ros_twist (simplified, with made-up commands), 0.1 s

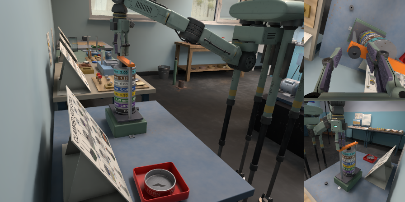R 857 -158 367, 0 0 -100, -41 91 0, 56. Base. Camera 1114 874 525, -36 -86 -37, -93 37 5

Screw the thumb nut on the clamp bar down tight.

twist: {linear: {x: 0.000, y: 0.000, z: 0.000}, angular: {x: 0.01, y: 0.00, z: 2.09}}
gripper: {position: 0.056}
cmd_vel: {linear: {x: 0.000, y: 0.000}, angular: {z: 0.00}}
